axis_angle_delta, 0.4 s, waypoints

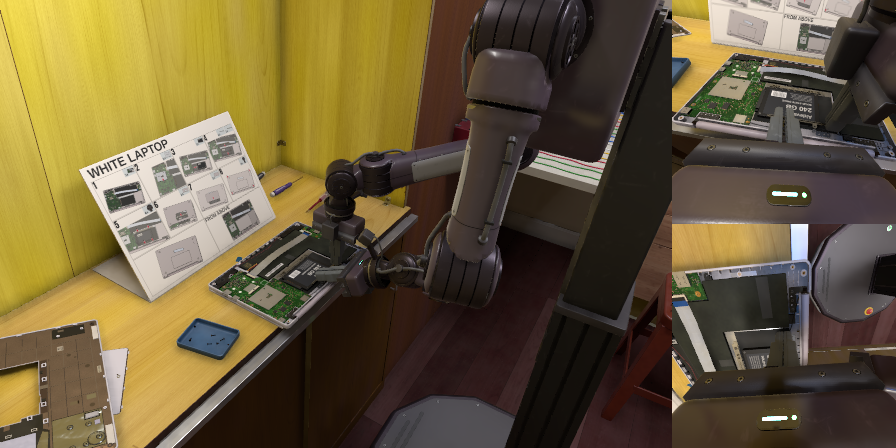R 414 33 788, 0 0 -100, -100 2 0, 0. L 403 108 795, 91 7 -41, 8 -100 0, 3. Base. Camera -65 881 1501, 42 -73 -54, -85 -52 5

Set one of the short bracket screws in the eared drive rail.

right position: 0.0 -0.1 -0.2; rotation: -0.94 0.32 0.12 0.2; gripper: 0.0
left position: 0.1 -0.1 -0.3; gripper: 0.6
base: 0.0 0.0 0.0
